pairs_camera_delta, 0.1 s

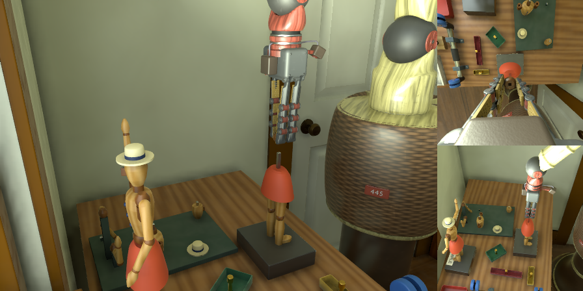R 135 -32 789, 1 94 35, -41 -32 85, 29. Base. Camera 577, -1 -93 -36

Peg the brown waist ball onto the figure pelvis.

position x=+1 y=+12 z=+5 rotation rx=-0.5 ry=+0.0 rz=+0.0 grip=-9 | base forward=+0 left=+0 turn_left=+0.0
